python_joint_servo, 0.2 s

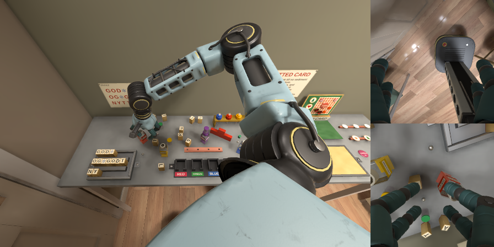R joints 109 47 -125 111 86 -61 34, 480 -198 105, 17 1 -98, 86 48 16, 31, tips 19 -24 131, 19 24 131, -19 24 131, -19 -24 131. L joints 149 82 -118 141 119 -102 151, 282 259 297, 0 0 -100, 0 -100 0, 112, tips 19 66 131, 19 -66 131, -19 -66 131, -19 66 131. Torso joints 702. Base. Head -46 50. Camera 107 -54 598, 45 -46 -77, -71 -70 0
right.servo_j([1.901, 0.828, -2.178, 1.929, 1.496, -1.066, 0.588])
right.gripper.move(0.031)
right.move_thumb(0.019, -0.024, 0.131)
right.move_index(0.019, 0.024, 0.131)
right.move_middle(-0.019, 0.024, 0.131)
right.move_ring(-0.019, -0.024, 0.131)
left.servo_j([2.603, 1.425, -2.068, 2.469, 2.075, -1.786, 2.635])
left.gripper.move(0.112)
left.move_thumb(0.019, 0.066, 0.131)
left.move_index(0.019, -0.066, 0.131)
left.move_middle(-0.019, -0.066, 0.131)
left.move_ring(-0.019, 0.066, 0.131)
torso.move(0.702)
base.move(0.000, 0.000, 0.000)
head.move(-0.794, 0.873)

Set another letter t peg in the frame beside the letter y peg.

right.servo_j([1.831, 0.927, -2.188, 1.986, 1.305, -1.055, 0.465])
left.servo_j([2.602, 1.424, -2.069, 2.467, 2.072, -1.786, 2.633])
